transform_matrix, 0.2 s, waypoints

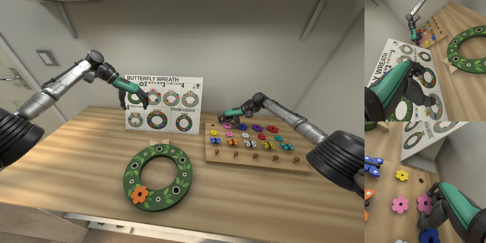R 681 -223 19, -1 1 -100, 57 82 0, 28, tips 16 17 107, 17 77 108, 6 44 69, -10 40 61, -21 40 55. L 619 251 178, 0 0 -100, -14 99 0, 78, tips 15 0 124, 21 -93 125, 4 -93 125, -12 -93 122, -27 -91 108. Base. Head 3 32. Camera 147 5 481, 78 4 -63, 5 -100 -1
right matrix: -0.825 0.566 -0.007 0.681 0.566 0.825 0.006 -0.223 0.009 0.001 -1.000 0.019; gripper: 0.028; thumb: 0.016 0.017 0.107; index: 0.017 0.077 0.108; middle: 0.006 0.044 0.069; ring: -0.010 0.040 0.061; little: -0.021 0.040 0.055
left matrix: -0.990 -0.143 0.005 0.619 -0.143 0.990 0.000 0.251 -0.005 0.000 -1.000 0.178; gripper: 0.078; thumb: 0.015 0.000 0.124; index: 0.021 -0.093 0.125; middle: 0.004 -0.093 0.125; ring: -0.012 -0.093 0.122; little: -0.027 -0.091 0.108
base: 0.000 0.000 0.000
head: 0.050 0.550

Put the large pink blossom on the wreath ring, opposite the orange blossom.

right matrix: -0.824 0.566 -0.008 0.676 0.566 0.824 0.006 -0.217 0.010 0.001 -1.000 0.042; gripper: 0.013; thumb: 0.016 0.022 0.106; index: 0.017 0.071 0.106; middle: 0.006 0.044 0.066; ring: -0.010 0.041 0.057; little: -0.021 0.040 0.053
left matrix: -0.990 -0.142 0.003 0.620 -0.142 0.990 0.000 0.251 -0.003 0.000 -1.000 0.177; gripper: 0.079; little: -0.027 -0.095 0.107
head: 0.059 0.543
